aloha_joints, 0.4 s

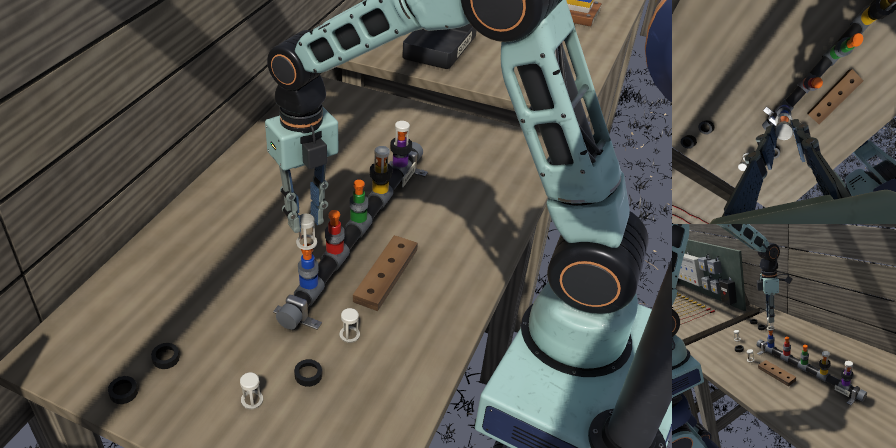R joints -7 20 -9 107 4 53 24, 487 -5 205, 0 0 -100, -48 -88 0, 28. Torso joints 416. Base. Camera -74 765 1004, 41 -63 -65, -84 -54 -1
[-0.118, 0.353, -0.158, 1.861, 0.074, 0.931, 0.424, 0.21, 0.416, 0.000, 0.000, 0.000]

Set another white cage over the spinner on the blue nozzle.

[-0.120, 0.358, -0.158, 1.866, 0.072, 0.921, 0.427, 0.19, 0.416, 0.000, 0.000, 0.000]
